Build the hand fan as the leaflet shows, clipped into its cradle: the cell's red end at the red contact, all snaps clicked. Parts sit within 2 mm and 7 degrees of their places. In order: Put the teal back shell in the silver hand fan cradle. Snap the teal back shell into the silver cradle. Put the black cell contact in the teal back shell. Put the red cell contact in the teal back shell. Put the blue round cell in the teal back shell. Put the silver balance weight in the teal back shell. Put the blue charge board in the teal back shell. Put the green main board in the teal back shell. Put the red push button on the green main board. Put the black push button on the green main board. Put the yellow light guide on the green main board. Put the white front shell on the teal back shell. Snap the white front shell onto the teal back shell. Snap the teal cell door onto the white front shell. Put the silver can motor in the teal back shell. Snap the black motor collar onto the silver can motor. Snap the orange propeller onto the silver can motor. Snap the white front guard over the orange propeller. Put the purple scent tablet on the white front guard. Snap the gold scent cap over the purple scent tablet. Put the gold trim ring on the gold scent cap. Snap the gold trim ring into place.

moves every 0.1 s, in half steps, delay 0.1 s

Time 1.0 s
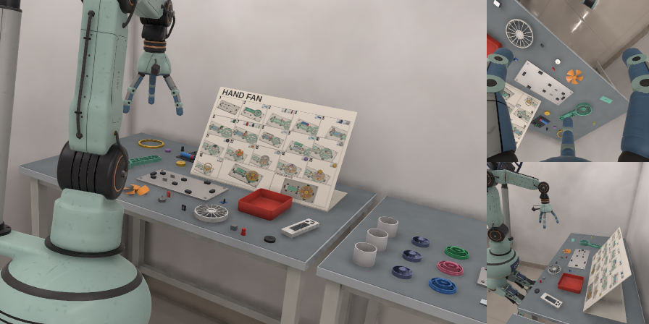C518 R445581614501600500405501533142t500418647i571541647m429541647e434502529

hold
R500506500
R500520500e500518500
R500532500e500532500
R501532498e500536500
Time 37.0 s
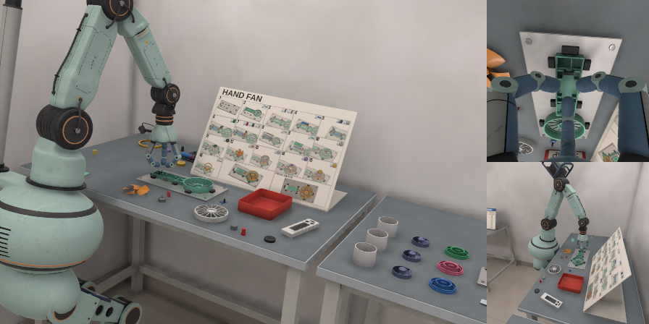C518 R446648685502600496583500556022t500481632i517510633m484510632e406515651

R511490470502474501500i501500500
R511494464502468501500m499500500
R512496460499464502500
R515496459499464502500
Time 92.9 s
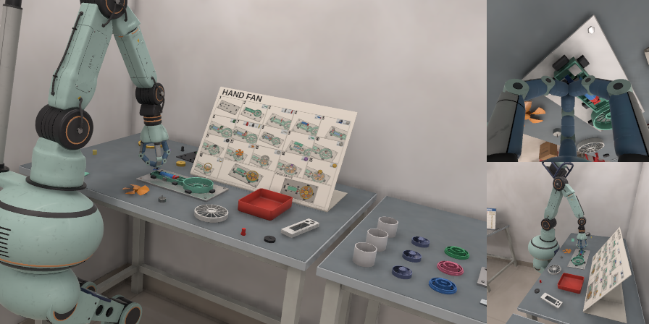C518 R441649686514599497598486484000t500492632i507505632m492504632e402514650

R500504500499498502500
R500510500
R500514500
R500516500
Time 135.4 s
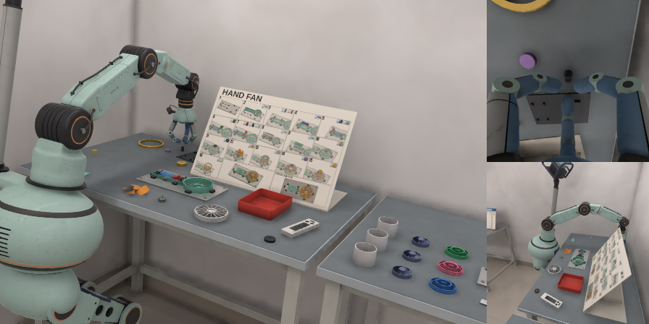C518 R455652773500600500594500534018t500483633i515509633m485509633e420563698

R499520504
R499524504
R499522502
R500516500
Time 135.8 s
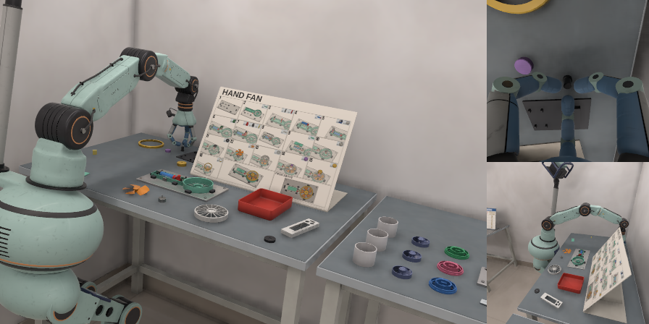C518 R455655774500600500594500535018t500483633i515509633m485509633e420565699

R500512500
R500508500
R500506500
hold
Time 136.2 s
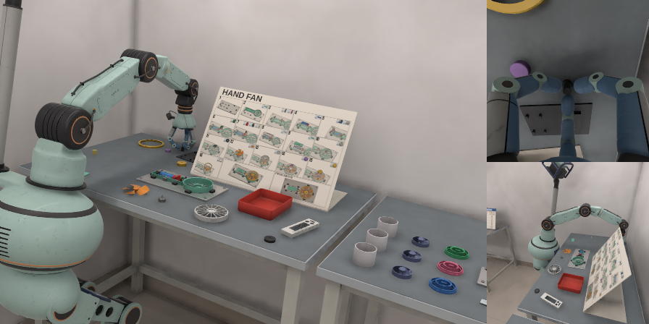C518 R455658774500600500594500535018t500483633i515509633m485509633e420566699

Rt500506500i496497500m505497500
hold
Ri495497500
Rt500500499i499499499m501499499
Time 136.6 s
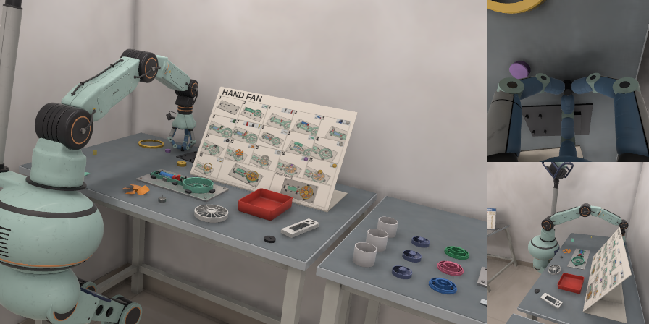C518 R455658774500600500594500535010t500487633i512507633m489506633e420566699

Rt500502498i497498497m503498497
Ri497498497m504498497
hold
hold
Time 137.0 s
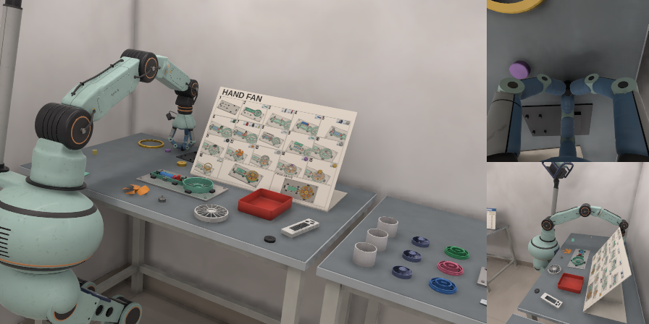C518 R455658774500600500594500535008t500488632i511506632m490506632e420566699

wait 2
R500498500i497499499
R500496500
R500492500
R500486500
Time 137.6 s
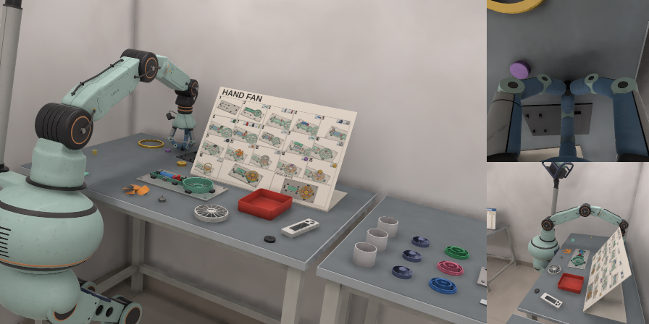C518 R455658774500600500594500535007t500488632i511506632m490506632e420566699

R500482500
R500480500
R500482500
R500488500
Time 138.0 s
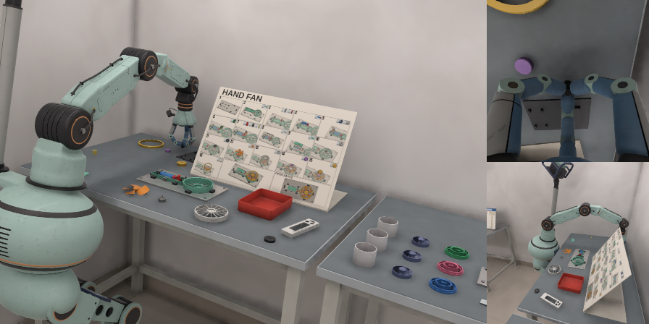C518 R455654774501600500594500535007t500488632i511506632m490506632e420564699

hold
R500498500
hold
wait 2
R502494482500502500500
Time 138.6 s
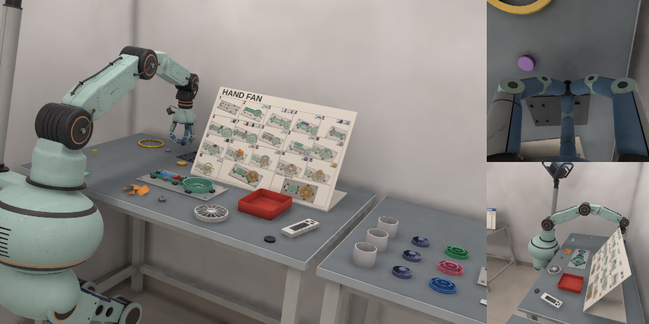C518 R455652774500600500594500535007t500488632i511506632m490506632e420563698

R504486461500506500500
R505482438500508500500
R508486418500508500500
R509488403500510500500m502498499
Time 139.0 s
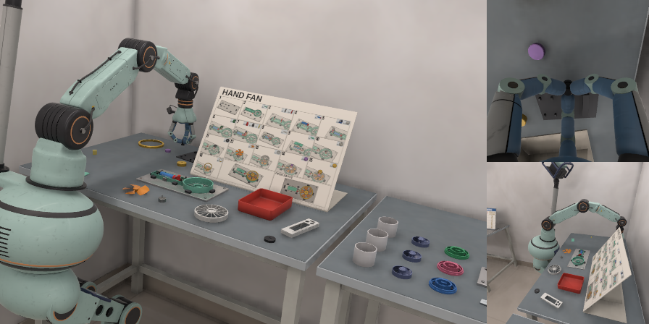C518 R455650766501600500595499531007t500488632i511506632m490506632e419555693

R507490398500512500500
R509492393498512499500
R511494393497510501500
R510496395499510502500
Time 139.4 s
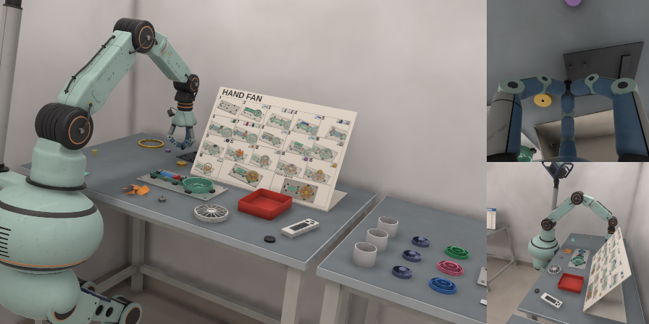C518 R457648744501600501597499524007t500488632i510506632m490505632e419538681

R509498393500510500500t500502499i498497498
R509498393498510499500
R510498395497512501500
R510500395497512501500
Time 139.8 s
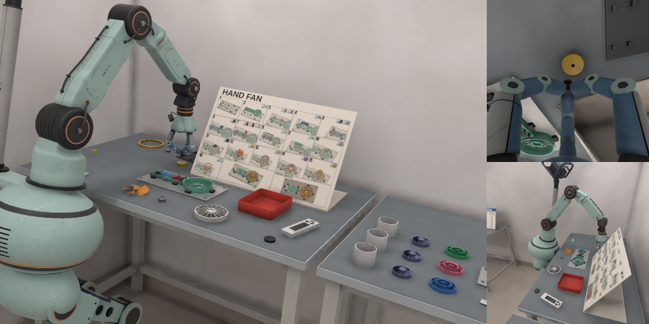C518 R459647721501600501599499516007t500488632i511506632m491505632e417528668

R508502395498510499500
R509504393500510500500
R510504397500510500500
R510506408498510499500
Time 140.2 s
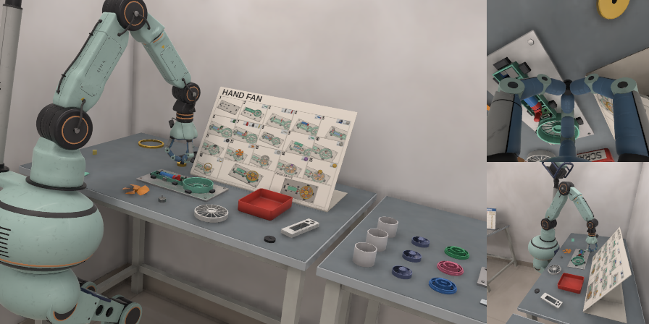C518 R461648698501600501600499508007t500488632i511506632m491505632e415521658

R507510417497510501500
R505512440497508501500
R504512461
R502508482
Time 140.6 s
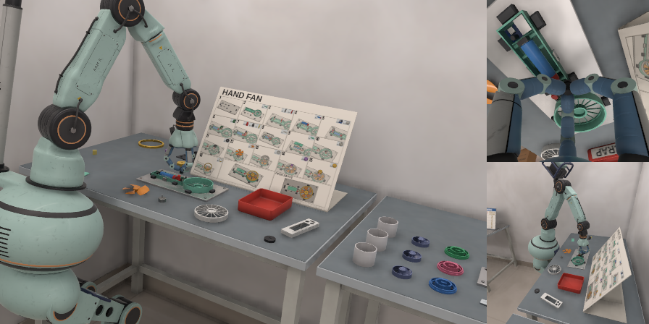C518 R462650680500600501600500501007t500488632i511506632m491505632e415519652

hold
hold
hold
R500506500
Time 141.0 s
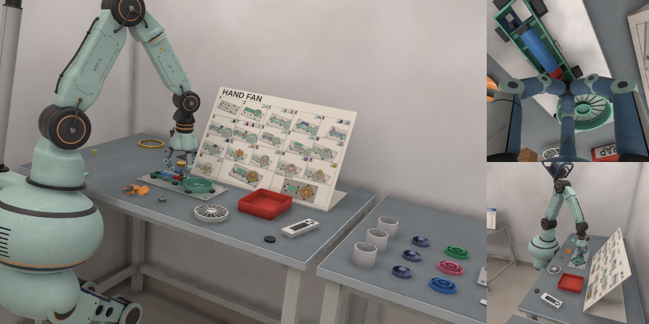C518 R463651678500600500600500501007t500488632i511506632m491505632e416519652

R500510500500502500500t500503498m501499499
R502512501
R500512500
hold
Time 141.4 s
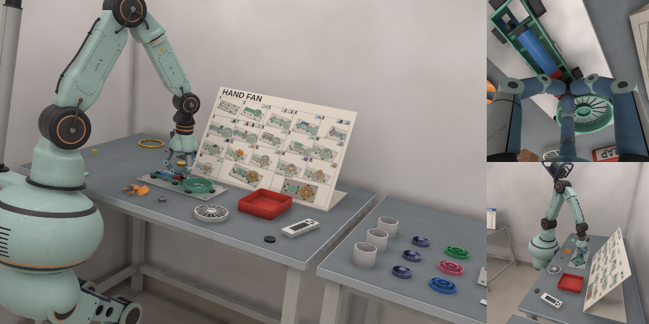C518 R463652678500600500600500500007t500488632i511506632m490505632e417520653

R500502500
hold
hold
Rt500502499m501499500
Rt500501500i499499500m500499500
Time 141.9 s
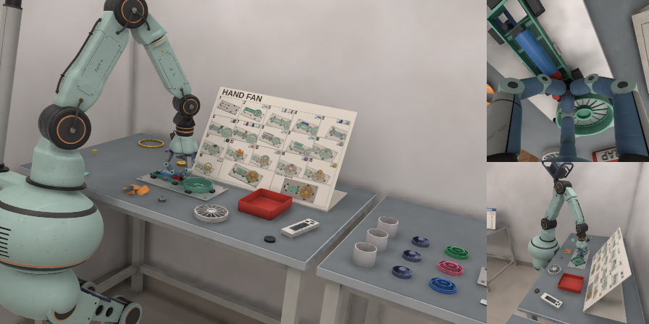C518 R463653678500600500600500500007t500488632i511506632m490505632e417520653

Rt500499500i501501500m499501500
Rt500497500i502501500m498501500
hold
hold
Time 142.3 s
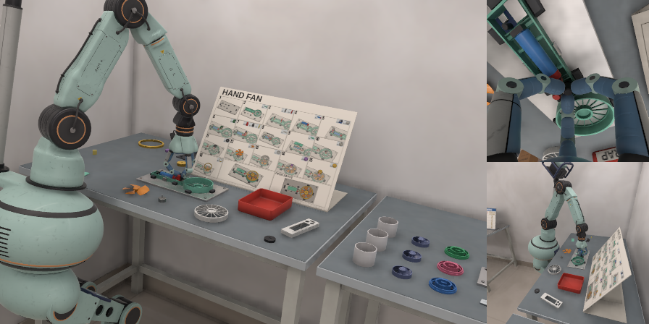C518 R463653678500600500600500500010t500486632i512507632m489506632e417520653

Rm498501500
R500498500i501501500
R500494500
R500486500m499501500
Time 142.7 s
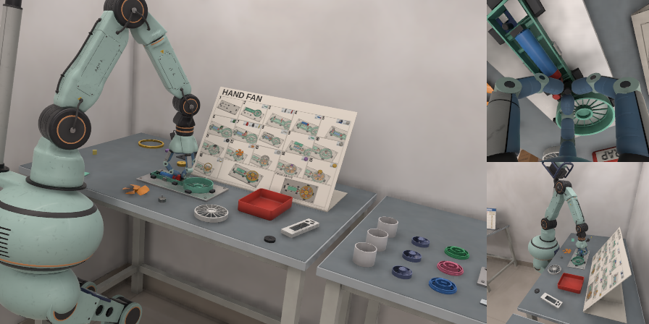C518 R463653678500600500600500500013t500485632i513507632m487507632e417520653

R500482500
R500478500
R500476500
R500482500
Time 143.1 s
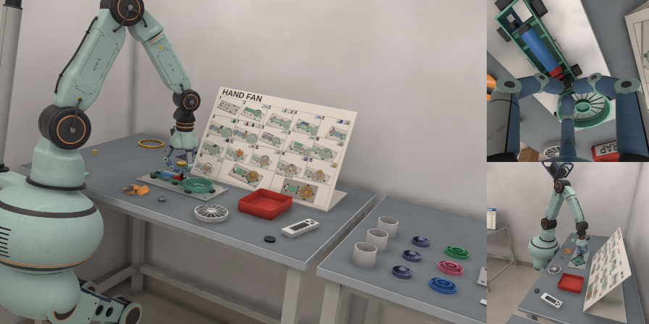C518 R463649678500600500600500500014t500485632i513508632m487508632e415518651

R500494500
hold
hold
R486494510
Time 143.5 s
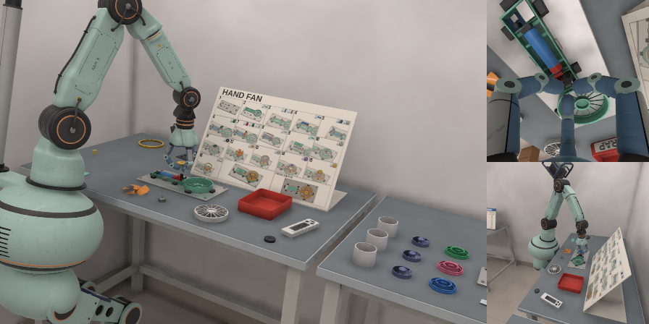C518 R463647678500600500600500500014t500485632i513508632m487508632e414518650

R467488522500502500500t500493500i505503500m495503500
R447488534501504498500i506503500m494503500
R433492544500506500500
R422494552500506500500
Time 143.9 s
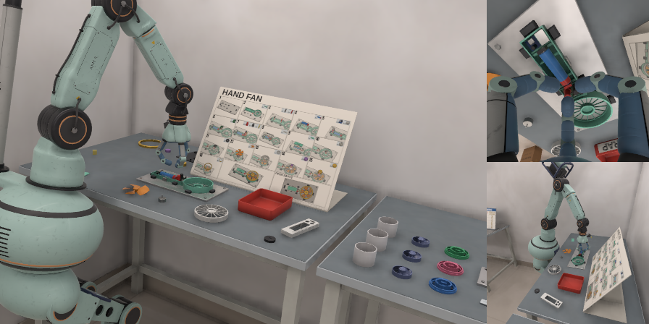C518 R455645683501600500600499498024t500479632i517510632m483510632e410516650

R416496557499506502500
R413498558499506502500
R413502558502506501500
R413502558502506501500
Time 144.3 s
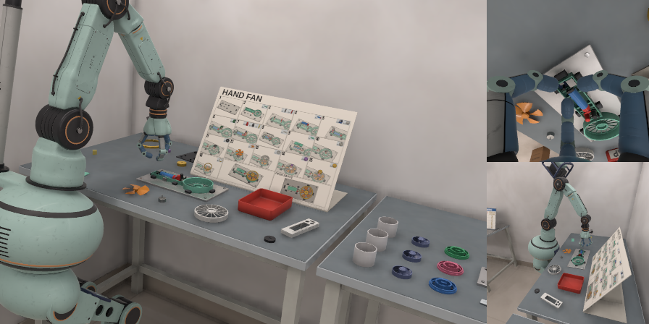C518 R437644696501600500600499493028t500478632i519511632m481511632e403515651

R414502556501506503500
R413504558501506503500
R413506558501506503500
R411506559501506503500
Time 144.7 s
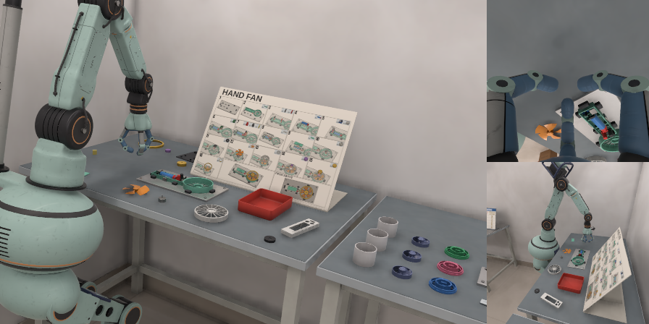C518 R418645708501600500599499489028t500478632i519511632m481511632e399515654

R414506556499506502500
R414506556499506502500
R413508558501506503500
R416510557502506501500
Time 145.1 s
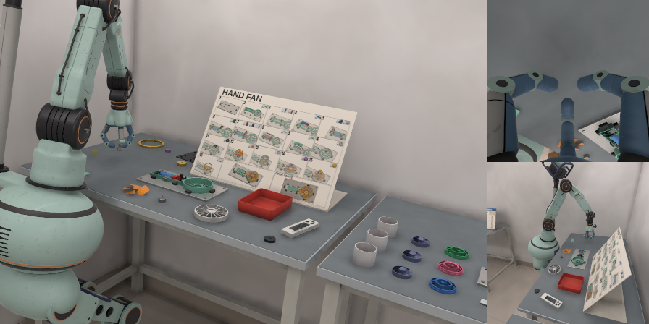C518 R399646721501600500599499484028t500478632i519511632m481511632e395518662

R416512555502506501500
R424512551501506503500
R435514545501504503500
R452514534
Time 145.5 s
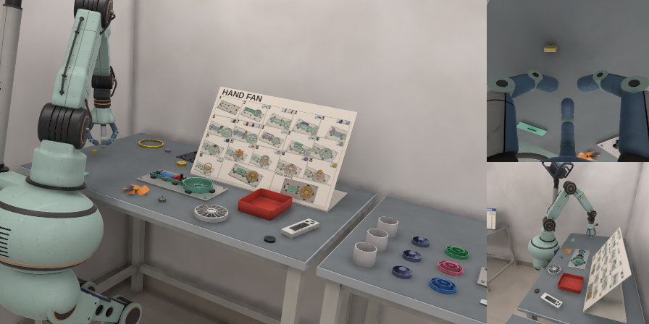C518 R382649732501600500598499480028t500478632i519511632m481511632e390522671

R469514521502502501500
R484508509
R495504502
R500500500499500502500
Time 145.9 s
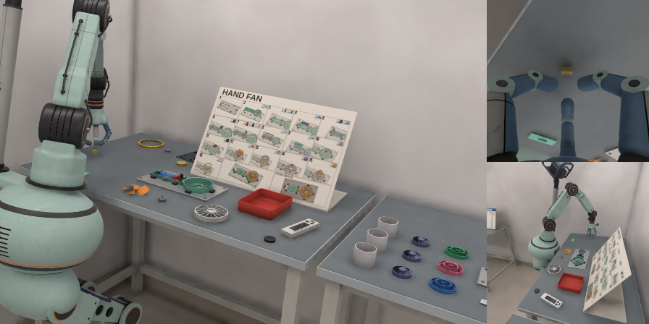C518 R376651736501600500598499479028t500478632i519511632m481511632e387526676

hold
hold
R499512502
R499522504
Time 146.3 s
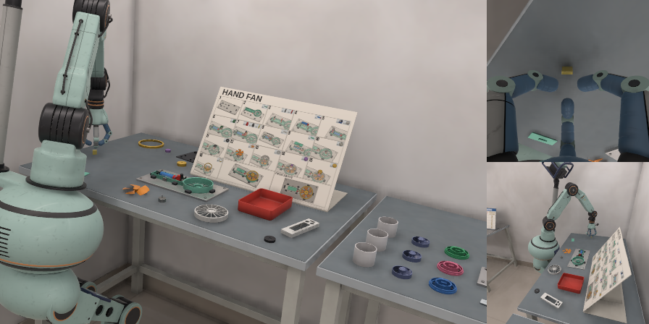C518 R376651736500600500598500479028t500478632i519511632m481511632e387526676

R499522504500498500500
R499520502
R500516500
R500512500
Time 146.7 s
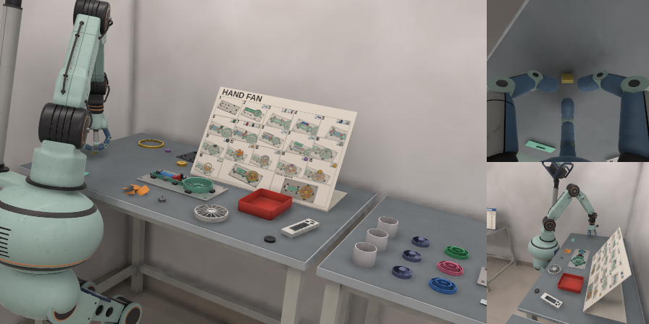C518 R376656737500600500598500480028t500478632i519511632m481511632e386528679

R500508500
R500506500
hold
hold
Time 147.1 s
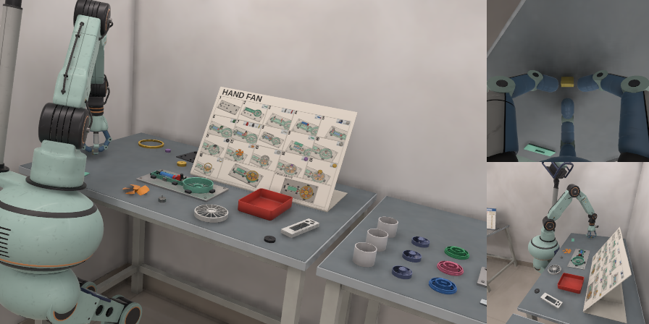C518 R376658737500600500598500480028t500478632i519511632m481511632e386529681

Rt500506500i496498500m504498500
hold
Ri496498500m504498500
Rt500503500i496498500m504498500
Rt500500501i496498500m504498500
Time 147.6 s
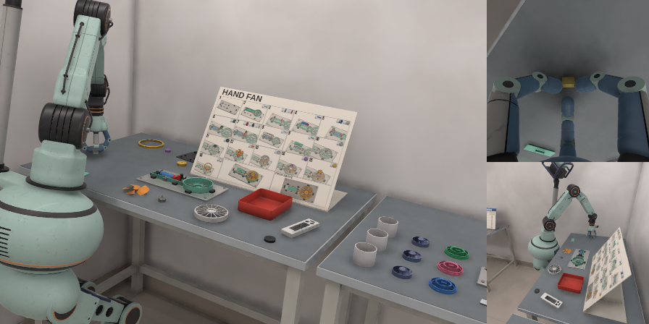C518 R376658737500600500598500480019t500483632i516509632m484509632e386529681

Rt500499500i499499500m501500500
Rt500500499i499498498m501500499
Rt500503498i498498498m502499499
hold
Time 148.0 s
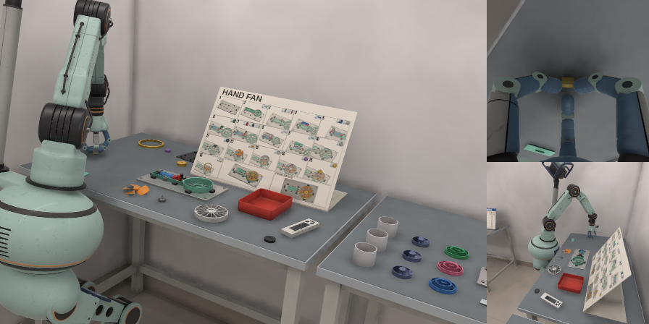C518 R376658737500600500598500480017t500483633i514509633m487508632e386529681

Rt500503499
Ri498497499
R500498500
R500494500
